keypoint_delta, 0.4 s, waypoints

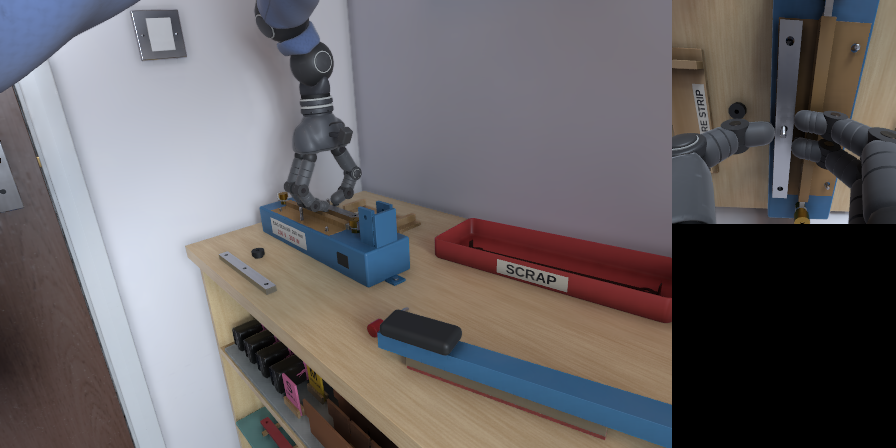R -41 266 824, 1 100 -1, -81 0 -58, 17, tips 0 -21 160, 15 19 161, -15 19 161. Camera 339, -3 35 94, 100 10 0

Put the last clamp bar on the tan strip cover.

R498482498502501505495500499t500500500i500500500m500501500
